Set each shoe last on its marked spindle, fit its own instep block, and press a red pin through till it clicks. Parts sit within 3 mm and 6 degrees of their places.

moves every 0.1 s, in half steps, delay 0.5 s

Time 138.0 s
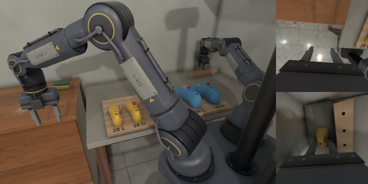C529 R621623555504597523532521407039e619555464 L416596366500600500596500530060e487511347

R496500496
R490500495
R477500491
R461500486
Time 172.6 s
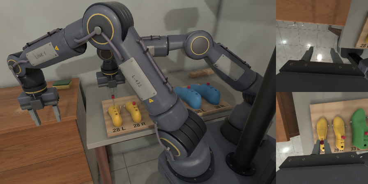C529 R470593406494598520595500530013e552535393 L416596366501600500596499530060e487511347

R502508498
R504508500
R504508500
hold
hold
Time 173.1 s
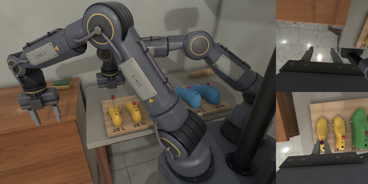C529 R470594406494598520595500530013e552535393 L416596366501600500596499530060e487511347

hold
R502510498
R502522498
R504532500
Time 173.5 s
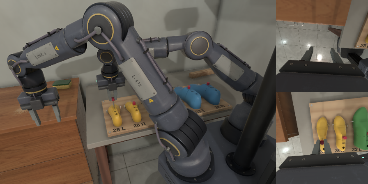C529 R470597406494598520595500530013e552535393 L416596366501600500596499530060e487511347

R504532500
R504534500e495508510
R502538500
R502546500
R502542500500500500500
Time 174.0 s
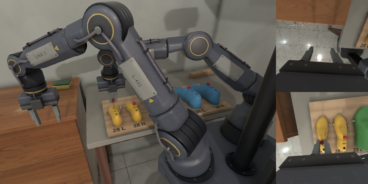C529 R470599405494598520595500530013e551535393 L416596366501600500596499530060e487511347

R502532500
R502532500
hold
hold
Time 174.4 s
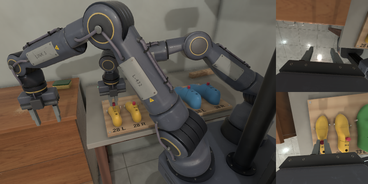C529 R470605405494598520595500530013e551536395 L416596366500600500596500530060e487511347

hold
R502514498
R502502498498500498512
R502498498
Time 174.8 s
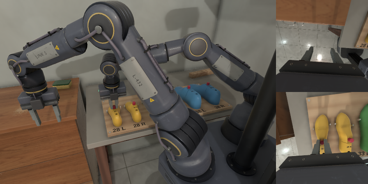C529 R470608406493598521596501530013e551536395 L416596366500600500596500529060e487511347

hold
hold
hold
hold
R502496500
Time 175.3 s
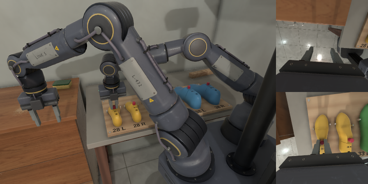C529 R470608406494598520596500529013e551537395 L415597366501600500596499530060e487512347

R502488500
R502478500
R504460498
R502440498498500500530
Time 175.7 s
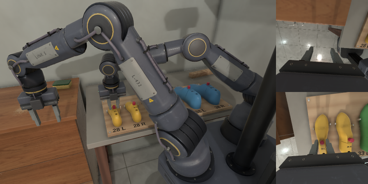C529 R470608405494598520596500530025e551537395 L415596366501600500596499530060e487511347

R504424496490500497500
R504418494484500497500
R504424494480500495500
R502436494480500495500
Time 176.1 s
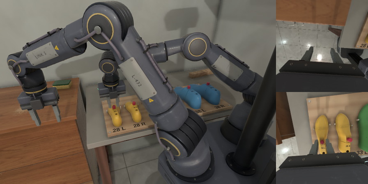C529 R470605406494598520596500530025e551536395 L415596366501600500596499530060e487511347

R502456496484500499500
R504472498490500503500
R504486498494500504500
hold
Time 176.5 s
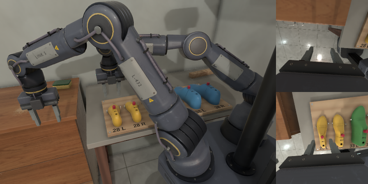C529 R470588405496599512595501530054e551536395 L416596366501600500596499530060e487511347

hold
hold
hold
hold
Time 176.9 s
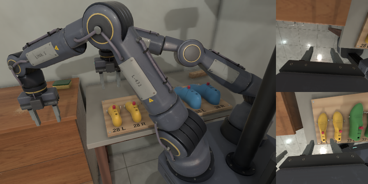C529 R470580404496600501595504530055e547543396 L415596366501600500596499530060e487511347

R506500498
hold
R504500498
hold
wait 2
